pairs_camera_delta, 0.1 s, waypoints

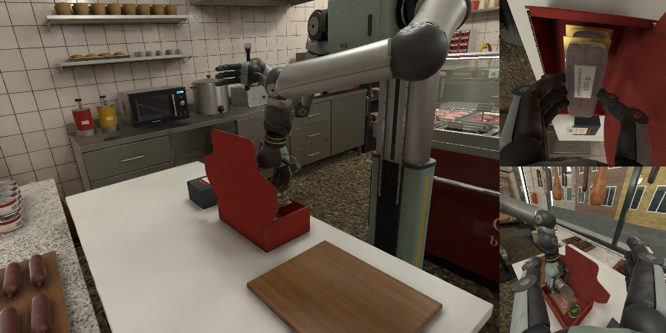R -25 -275 969, -18 41 -89, -98 -14 14, 126, tips 0 -75 145, 23 74 147, 0 74 147, -23 74 147. L 52 65 894, -9 86 50, -81 23 -54, 43, tips 0 30 145, 23 -30 146, 0 -30 147, -23 -29 146. Base. Camera 1354, -8 -94 -33

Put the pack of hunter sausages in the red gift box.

R: position x=+0 y=+0 z=+0 rotation rx=+0.0 ry=-0.1 rz=+0.1 | L: position x=-9 y=-3 z=+12 rotation rx=+1.0 ry=+1.2 rz=-1.0 grip=-15 thumb thumb_x=+0 thumb_y=-19 thumb_z=-6 index index_x=+0 index_y=+7 index_z=-1 middle middle_x=+0 middle_y=+13 middle_z=-3 ring ring_x=+0 ring_y=+10 ring_z=-2 | base forward=+0 left=-1 turn_left=+0.0
